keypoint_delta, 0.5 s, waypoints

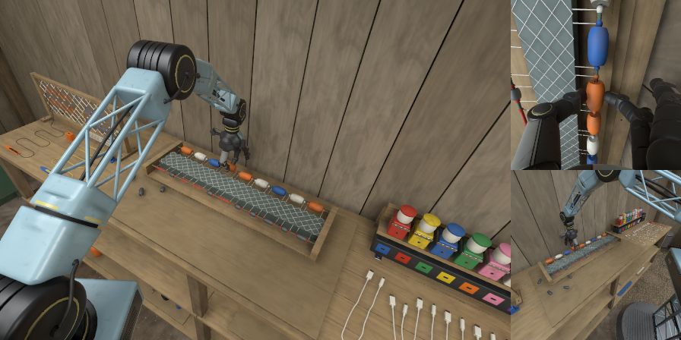R -54 786 952, -2 100 -3, 50 3 87, 25, tips 0 -26 175, 30 100 174, 0 22 177, -30 98 174. Base. Camera 878, 5 65 76, 100 -7 0

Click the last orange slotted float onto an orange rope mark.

R500535500508500513493499487t500535482i500495502m500450470r500497502 B500500500
